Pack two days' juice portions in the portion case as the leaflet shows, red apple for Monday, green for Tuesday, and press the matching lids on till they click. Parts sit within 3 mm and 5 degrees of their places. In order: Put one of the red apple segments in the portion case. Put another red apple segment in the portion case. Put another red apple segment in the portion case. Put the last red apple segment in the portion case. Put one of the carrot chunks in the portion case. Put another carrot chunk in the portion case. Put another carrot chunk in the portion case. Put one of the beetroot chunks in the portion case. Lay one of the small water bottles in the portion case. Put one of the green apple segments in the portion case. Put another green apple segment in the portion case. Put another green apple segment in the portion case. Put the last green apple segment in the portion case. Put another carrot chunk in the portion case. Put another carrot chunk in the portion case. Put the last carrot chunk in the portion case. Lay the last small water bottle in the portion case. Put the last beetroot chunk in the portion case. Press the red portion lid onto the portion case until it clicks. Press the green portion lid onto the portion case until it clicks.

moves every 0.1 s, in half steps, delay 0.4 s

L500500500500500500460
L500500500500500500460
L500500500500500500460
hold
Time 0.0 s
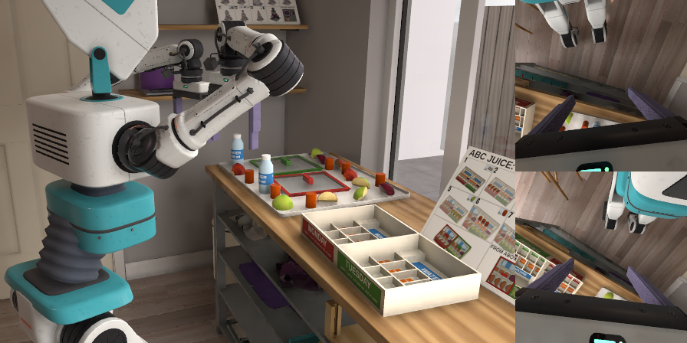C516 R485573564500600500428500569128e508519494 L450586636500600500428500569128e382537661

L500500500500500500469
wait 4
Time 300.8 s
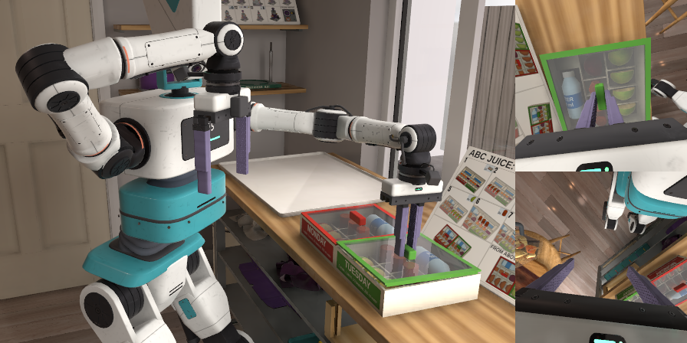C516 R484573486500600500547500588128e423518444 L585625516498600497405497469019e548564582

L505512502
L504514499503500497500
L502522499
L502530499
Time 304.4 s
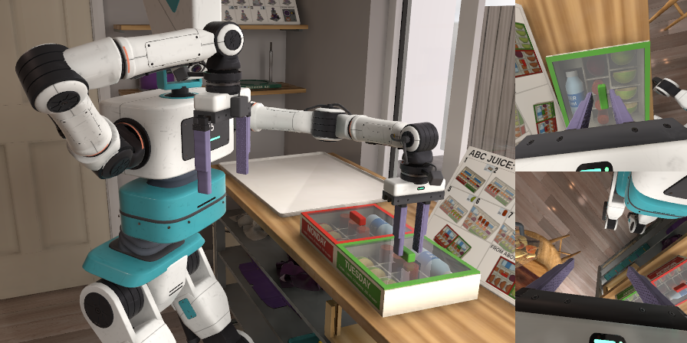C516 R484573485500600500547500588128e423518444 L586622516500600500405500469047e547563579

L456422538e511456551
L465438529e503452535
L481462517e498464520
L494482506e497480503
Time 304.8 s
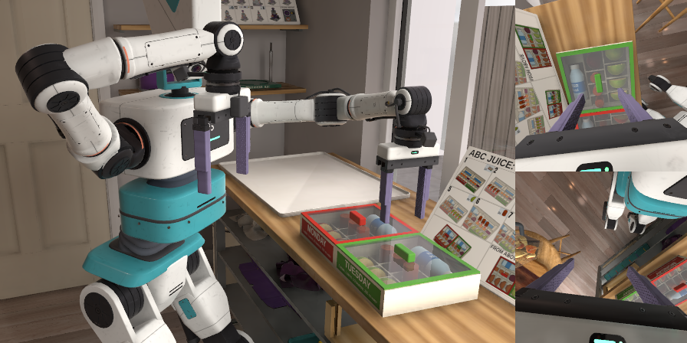C516 R484573486500600500547500588128e423518444 L581603520500600500405500469082e549554584

Le497492499
L500500500
L500500500
hold
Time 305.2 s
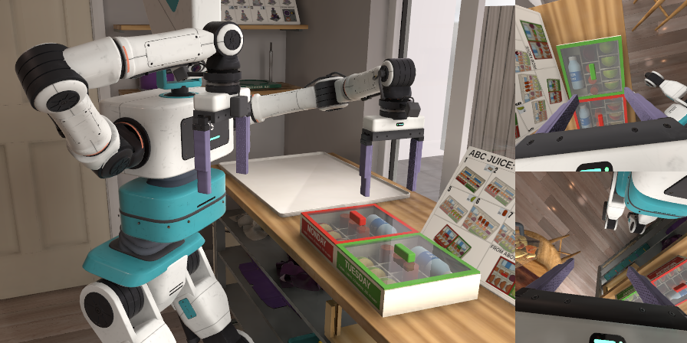C516 R484573486500600500547500588128e423518444 L575591526500600500405500469110e550545593

hold
hold
hold
hold
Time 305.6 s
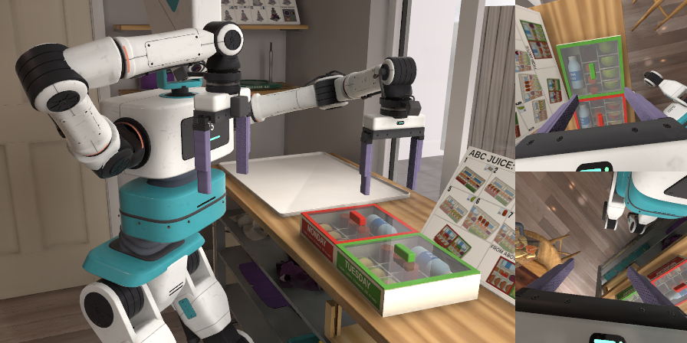C516 R484573486500600500547500588128e423518444 L575591526500600500405500469110e550544593

hold
hold
hold
hold
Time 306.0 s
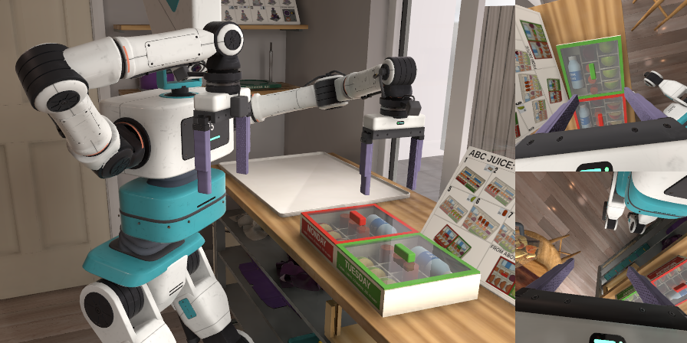C516 R484573486500600500547500588128e423518444 L575591526500600500405500469110e550544593

done
